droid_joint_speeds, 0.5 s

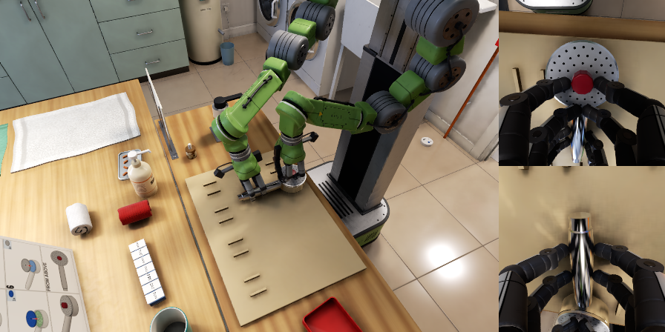R joints -30 38 33 13 49 -105 155, 535 142 31, -18 21 -96, -7 -98 -20, 27, tips 18 -22 147, 18 21 146, -18 20 146, -18 -20 146. L joints -8 -24 58 81 62 -151 -21, 428 151 62, 0 0 -100, 3 100 0, 25, tips 20 20 145, 18 -20 145, -18 -7 146, -18 8 146. Torso joints 689. Camera 808 674 825, -29 -60 -75, -89 45 -2

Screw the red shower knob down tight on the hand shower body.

[0.00, 0.00, -0.01, 0.00, 0.00, 0.00, 0.00, 0.44, 0.000, -0.033, 0.000, 0.000, 0.055, -0.001, 0.000, 0.035, 0.000, 0.000, -0.034, 0.000, 0.00, 0.00, 0.00, 0.00, 0.00, 0.00, 0.00, 0.48, -0.004, 0.040, 0.003, 0.000, -0.041, 0.003, 0.000, -0.061, 0.001, 0.000, 0.058, 0.001, 0.000]
